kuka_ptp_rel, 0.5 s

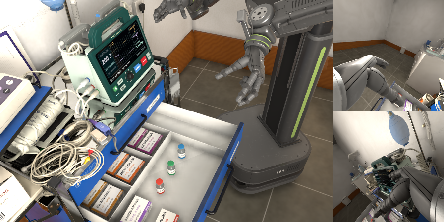R joints 33 34 -36 144 15 -68 117, 461 -27 408, 37 89 -25, 93 -37 4, 81, tips 13 -10 103, 18 89 104, 3 90 105, -11 90 102, -24 88 86. L joints 0 125 -4 142 -136 81 8, 446 410 418, 84 9 -54, 11 -99 1, 81, tips 13 11 103, 20 -89 104, 5 -89 105, -8 -34 55, -18 -32 51. Torso joints 608. Camera 714 892 866, -16 -70 -69, -96 28 -7

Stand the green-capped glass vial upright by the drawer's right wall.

R: PTP_REL {A1 -0.41, A2 -0.08, A3 -0.10, A4 -0.02, A5 -0.40, A6 0.24, A7 -0.08}
L: PTP_REL {A1 -0.30, A2 -0.13, A3 -0.04, A4 0.07, A5 -0.35, A6 0.13, A7 0.25}
SET_torso({t1 1.7})
